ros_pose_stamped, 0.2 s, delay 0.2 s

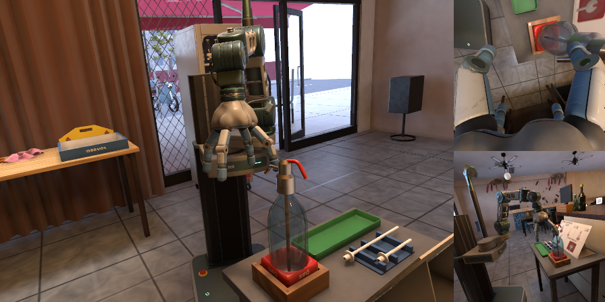R 567 -77 292, 15 -4 -99, 78 -61 14, 159, tips 0 -89 158, 96 0 154, 0 89 158, -89 0 158. Camera 1226 -229 523, -95 18 -27, 21 97 -9
pose: {position: {x: 0.5671, y: -0.0768, z: 0.2919}, orientation: {x: 0.895, y: 0.440, z: 0.059, w: 0.049}}
gripper: {position: 0.1594}
thumb: {thumb_x: 0.0000, thumb_y: -0.0892, thumb_z: 0.1577}
index: {index_x: 0.0957, index_y: 0.0000, index_z: 0.1544}
middle: {middle_x: 0.0000, middle_y: 0.0892, middle_z: 0.1575}
ring: {ring_x: -0.0889, ring_y: 0.0000, ring_z: 0.1577}

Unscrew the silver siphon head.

pose: {position: {x: 0.6096, y: -0.0902, z: 0.2916}, orientation: {x: 0.939, y: 0.339, z: 0.052, w: 0.036}}
thumb: {thumb_x: 0.0000, thumb_y: -0.0897, thumb_z: 0.1576}
index: {index_x: 0.0935, index_y: 0.0000, index_z: 0.1549}
ring: {ring_x: -0.0888, ring_y: 0.0000, ring_z: 0.1577}
